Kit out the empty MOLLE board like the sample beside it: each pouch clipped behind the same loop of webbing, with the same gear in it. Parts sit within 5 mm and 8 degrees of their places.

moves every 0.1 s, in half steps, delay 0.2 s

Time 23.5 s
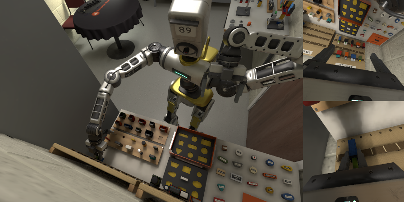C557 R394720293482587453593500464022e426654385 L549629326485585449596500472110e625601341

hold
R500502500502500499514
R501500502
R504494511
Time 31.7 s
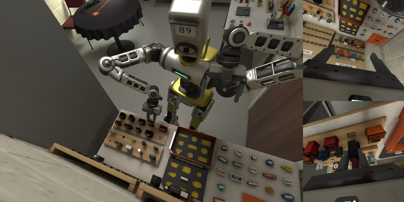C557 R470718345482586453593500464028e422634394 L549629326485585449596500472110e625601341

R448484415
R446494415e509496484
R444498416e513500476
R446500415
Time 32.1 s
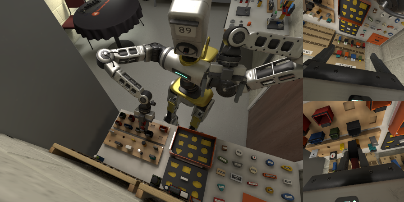C557 R459710329482587454593500464028e423628397 L549629326485585449596500472110e625601341

R446500415
R446498415
R446498415
R448498415
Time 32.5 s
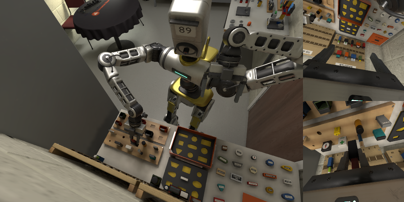C557 R447710310482587454593500464028e425629391 L549629326485585449596500472110e625601341

R448500415
R453500423
R464500436
R477500459
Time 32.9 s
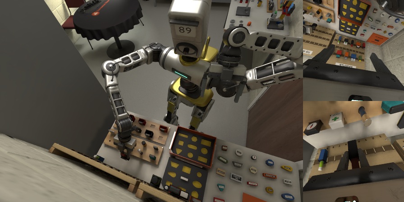C557 R435710291482587454593500464028e430636382 L549629326485585449596500472110e625601341

R491500482
R499500496
hold
hold
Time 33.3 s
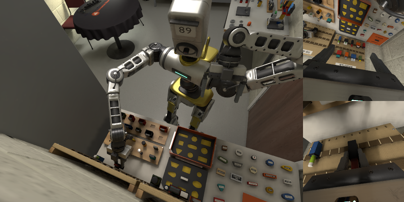C557 R430710281482587453593500464028e434642376 L549629326485585449596500472110e625601341

R495502493
R493506486
R496514489
R499522496
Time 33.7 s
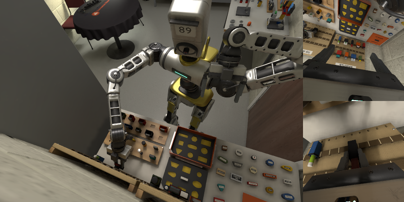C557 R429710280482586453593500464028e435643375 L549629326485585449596500472110e625601341

R499538498
R500546500500498500500
R499544503
R501530502500500500500
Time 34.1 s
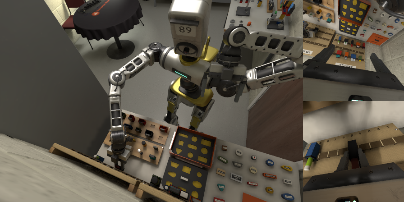C557 R429714279482586453593500464029e436646374 L549629327485585449596500472110e625601341

R501516502
hold
hold
R501506502502500499514
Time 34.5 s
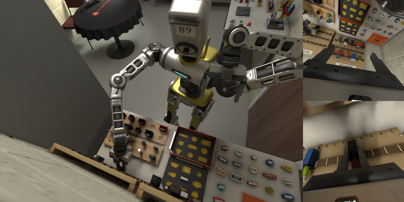C557 R429720279482586453593500464028e436649373 L549629327485585449596500472110e625601341

R501502504
R505494515
R508484529
R515480554e471452536
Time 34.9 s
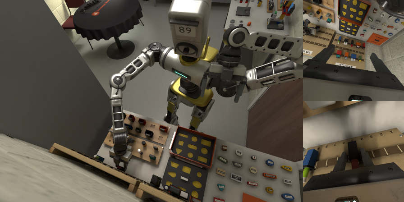C557 R429721280482586453593500464042e436649374 L549629326485585449596500472110e625601341

R520480578502500499514
R519492593
R517508594
R513534578
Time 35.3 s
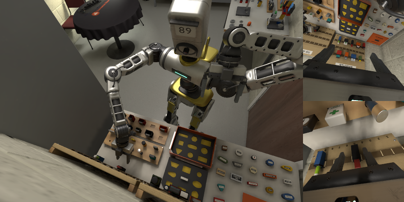C557 R432717291482587453593500464056e429640382 L549629326485585449596500472110e625601341

R510554556e474532533
R506552530500500500500e483542517
R502538510e493530505
R501518502
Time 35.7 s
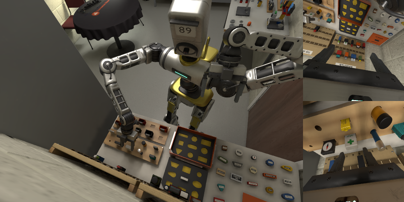C557 R435723308482587454593500464056e422640392 L549629326485585449596500472110e625601341

hold
R500500500
hold
R500500500500500500475
hold
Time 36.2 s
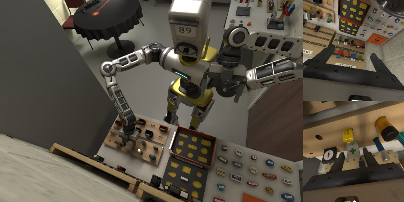C557 R436728309482587453593500464056e422644392 L549629326485585449596500472110e625601341

hold
hold
R498496501
R498474501
R500444500
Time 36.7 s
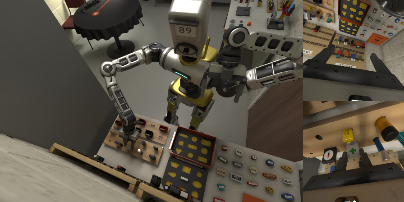C557 R436728309482587453593500464037e422644392 L549629326485585449596500472110e625601341

R503418501
R508404505
R532420524
R559448545
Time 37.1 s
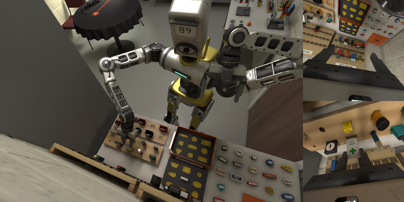C557 R436717310482586453593500464037e421637395 L549629326485585449596500472110e625601341

R572482557e504472511
R579508561e504484501
R583522564
R580526562
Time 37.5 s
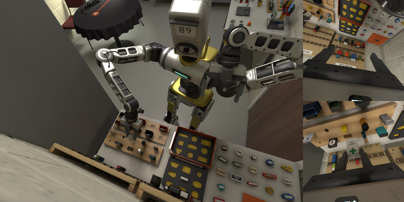C557 R447705318482586453593500464037e421628400 L549629326485585449596500472110e625601341

R562530548
R539534531
R518524515
hold
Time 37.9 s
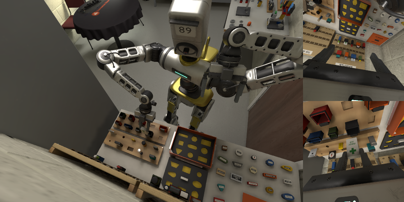C557 R463710331482586453593500464037e422630396 L549629326485585449596500472110e625601341

hold
hold
R502512499
R502526499
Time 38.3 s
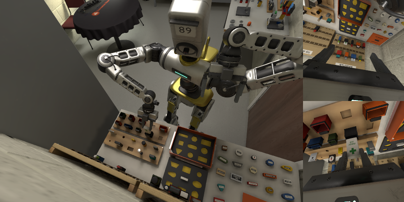C557 R466713333482587453593500464037e423632395 L549629326485585449596500472110e625601341

R500548500
R500564500
R500552500
R500528500
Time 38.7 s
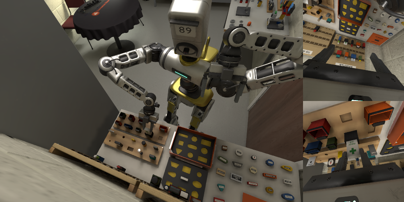C557 R466721333482587454593500464037e423636393 L549629326485585449596500472110e625601341

R501512502
hold
hold
hold
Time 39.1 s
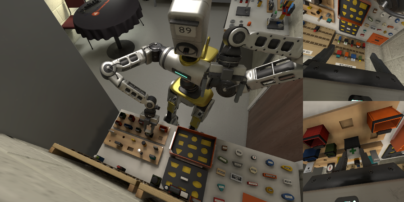C557 R466727333482587453593500464037e423642391 L549629326485585449596500472110e625601341

R500502500500500500523
R499504498
R499508498
R500512500e502504495
R500528500e505514490
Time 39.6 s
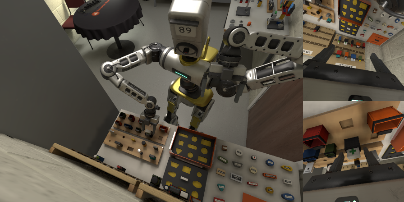C557 R466728333482587453593500464060e423643390 L549629326485585449596500472110e625601341

R499538498
R499528498
hold
hold
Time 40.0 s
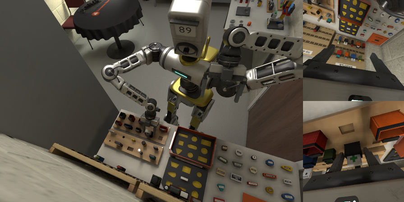C557 R466734333482587453593500464060e423646389 L549629326485585449596500472110e625601341

hold
R500500500500500500480
hold
hold
hold
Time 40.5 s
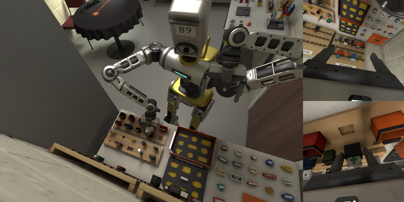C557 R466735333482587453593500464047e424647388 L549629326485585449596500472110e625601341

R500488500
R500466500
R494442496
R485420488
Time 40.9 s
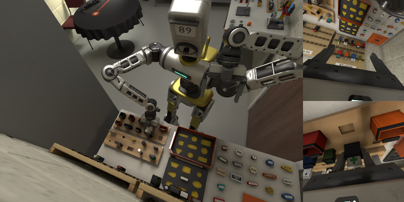C557 R466733333482587453593500464047e423646389 L549629326485585449596500472110e625601341

R474418480
R458428466
R442446453
R431468446
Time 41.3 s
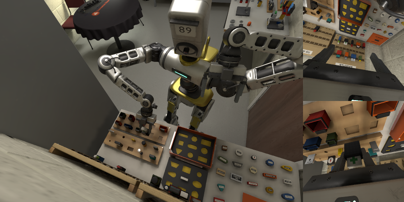C557 R461716329482587453593500464047e422635394 L549629326485585449596500472110e625601341

R426484444
R426494442
R424498443e504506488
R424500443
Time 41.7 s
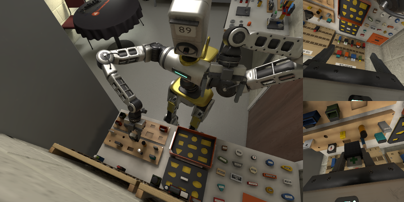C557 R446710317482587454593500464047e422630398 L549629326485585449596500472110e625601341

R425500440
R425500440
R427500439
R427500439
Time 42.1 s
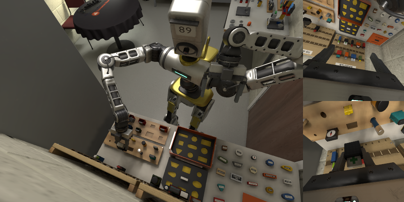C557 R429710304482587454593500464047e422633394 L549629326485585449596500472110e625601341

R437500444
R453500453
R473500467
R488500485
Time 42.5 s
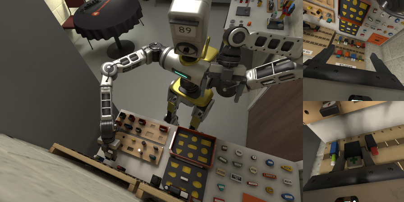C557 R414710291482587454593500464047e425641387 L549629326485585449596500472110e625601341

hold
hold
hold
R497500492
R497504486
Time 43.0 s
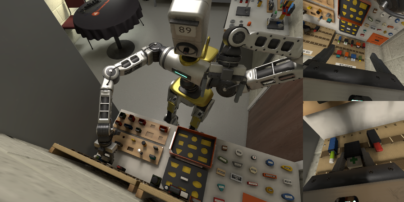C557 R412710288482587453593500464047e427644383 L549629326485585449596500472110e625601341

R498514488
R499522496
R499536498
R501544502
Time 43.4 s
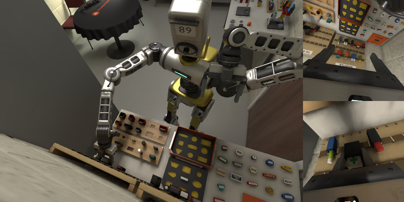C557 R412711286482587454593500464047e429645381 L549629327485585449596500472110e625601341

R501538502
R501534502
R501518502
hold
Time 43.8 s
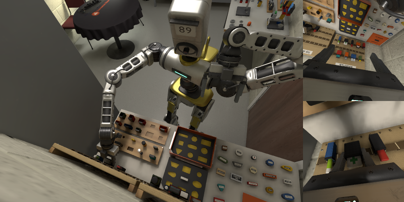C557 R412719287482586453593500464047e429650381 L549629326485585449596500472110e625601341

hold
hold
R501504502502500499514
R499502504
R504500518
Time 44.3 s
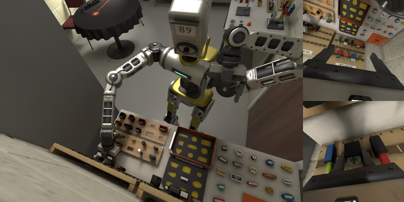C557 R412721286482586452593500464047e429651381 L549629326485585449596500472110e625601341

R510494535
R517490560e470454545
R520486580e464448564
R519482593e462454578
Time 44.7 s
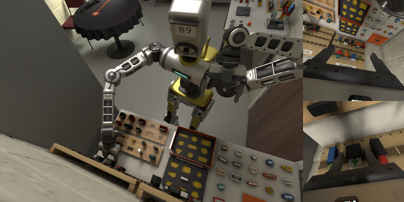C557 R413721290482586453593500464061e427648384 L549629326485585449596500472110e625601341

R515488594e467468578
R510520575e472506563
R506554551e480536539
R503556526
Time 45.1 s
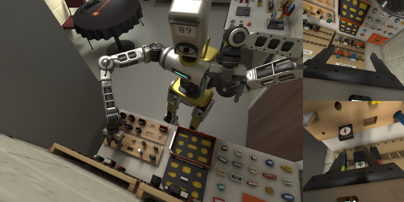C557 R417717310482586453593500464061e419638400 L549629326485585449596500472110e625601341

R501538508
R501520502
hold
hold
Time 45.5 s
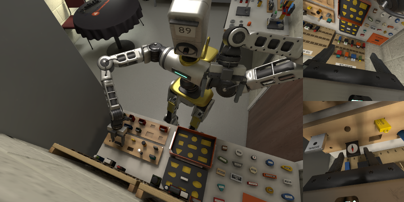C557 R418728317482586453593500464061e416645404 L549629326485585449596500472110e625601341

hold
R500500500500500500475
hold
hold
hold
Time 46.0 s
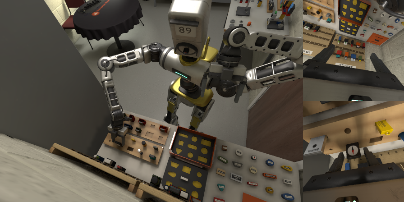C557 R418728317482587453593500464052e416645404 L549629326485585449596500472110e625601341

R500484500
R500458500
R499428498
R503406501
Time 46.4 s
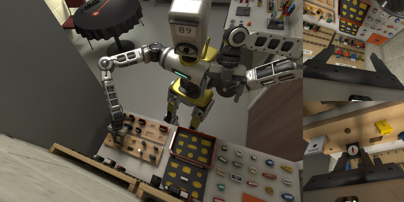C557 R418727317482587453593500464041e416645405 L549629326485585449596500472110e625601341

R522408507
R554430519
R580462526e508466504
R594492530e508476493
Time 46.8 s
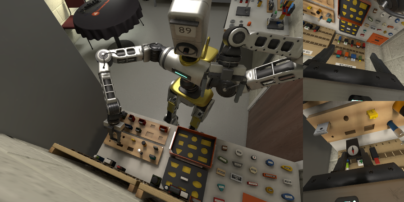C557 R420709317482586453593500464041e416636409 L549629326485585449596500472110e625601341

R601508531
R601514533
R601516533
R601514531
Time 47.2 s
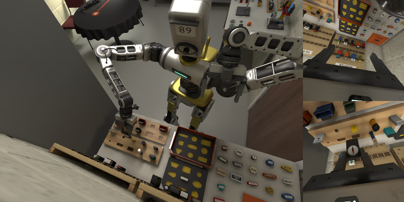C557 R439705324482586453593500464041e418630408 L549629326485585449596500472110e625601341

R601514531
R601514533e528502437
R601514533e539502426
R600516534
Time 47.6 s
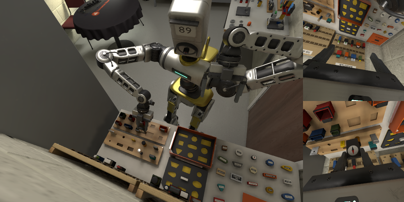C557 R462708331482586453593500464041e421631399 L549629326485585449596500472110e625601341

R589516529
R570516523
R546512515
R520506508
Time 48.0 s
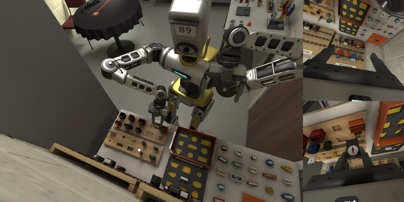C557 R484712339482586453593500464041e431633382 L549629326485585449596500472110e625601341

hold
hold
hold
R500512500
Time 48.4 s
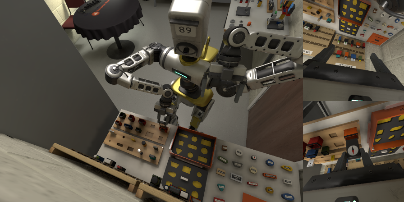C557 R490713341482587453593500464041e435635377 L549629326485585449596500472110e625601341

R500528500
R500550500
R500564500
R501552502
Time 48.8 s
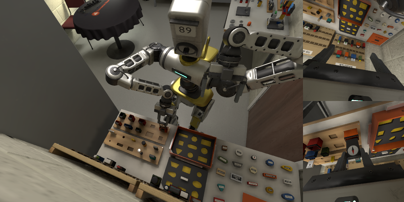C557 R490716341482587453593500464041e435638376 L549629326485585449596500472110e625601341

R501530502
R500512500
hold
R500500500
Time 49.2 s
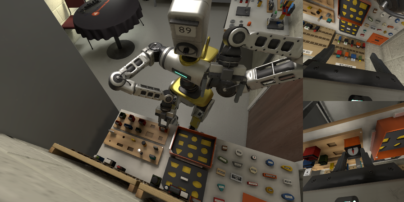C557 R490727341482587453593500464041e436646373 L549629326485585449596500472110e625601341

hold
R500500500500502500523
R500502500
R500504500
R500508500
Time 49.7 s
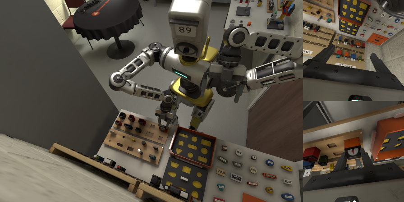C557 R490727341482587453593500464046e436646373 L549629326485585449596500472110e625601341

R500514500
R500528500
R499538498
R500528500
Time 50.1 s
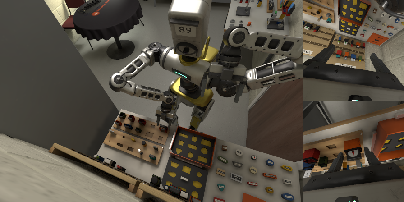C557 R490729341482587454593500463064e437647373 L549629326485585449596500472110e625601341

hold
hold
hold
R499498498500500500480
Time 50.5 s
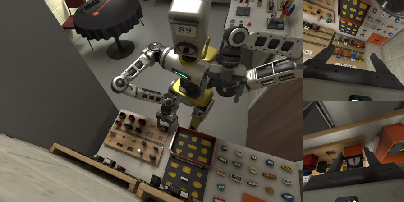C557 R490735341482587453593500463064e437652372 L549629326485585449596500472110e625601341

hold
R500500500
hold
R500486500
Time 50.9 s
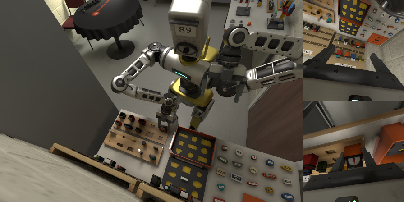C557 R490735340482587453593500463050e437651372 L549629326485585449596500472110e625601341

R499462498
R492438490
R482420475
R471422455
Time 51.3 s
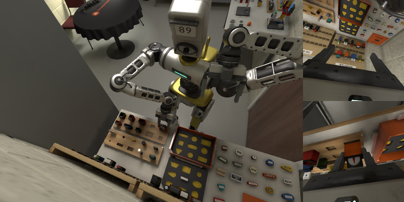C557 R489729340482587453593500463050e437648373 L549629326485585449596500472110e625601341

R458440437
R449458425
R445472420
R444480416e495488510
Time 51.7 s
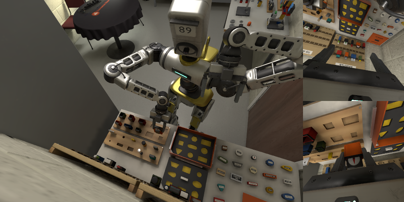C557 R482714329482587454593500463050e433636379 L549629326485585449596500472110e625601341

R444484416e501494502
R442486417e503498497
R442486417
R444488416
